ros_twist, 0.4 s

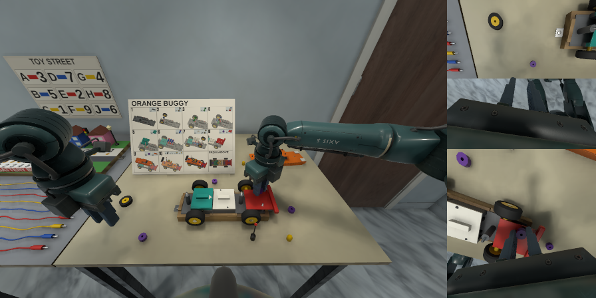R 432 -115 64, 0 0 -100, 56 -83 0, 20. L 300 260 128, 0 -1 -100, -22 -98 0, 25. Base. Head 0 35. Camera 117 0 440, 82 0 -57, 0 -100 0

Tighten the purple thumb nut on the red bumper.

right_twist: {linear: {x: 0.000, y: 0.000, z: -0.001}, angular: {x: 0.00, y: 0.01, z: -0.85}}
right_gripper: {position: 0.011}
left_twist: {linear: {x: 0.000, y: 0.000, z: 0.000}, angular: {x: 0.00, y: 0.00, z: 0.00}}
left_gripper: {position: 0.025}
cmd_vel: {linear: {x: 0.000, y: 0.000}, angular: {z: 0.000}}
head: {pan: 0.00, tilt: 0.00}
